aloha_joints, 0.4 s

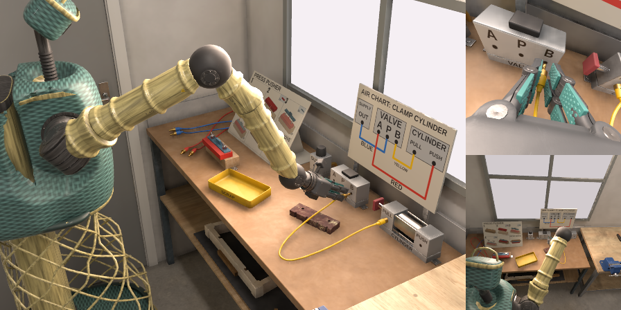R joints 126 19 1 100 150 -29 0, 926 -328 74, 82 17 -55, 21 -98 2, 15. Torso joints 629. Camera 204 -1719 1109, 21 84 -49, 96 -27 -5
[2.196, 0.336, 0.024, 1.743, 2.610, -0.508, 0.006, 0.14, 0.629]

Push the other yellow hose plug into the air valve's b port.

[2.174, 0.333, 0.047, 1.689, 2.615, -0.472, 0.006, 0.00, 0.628]
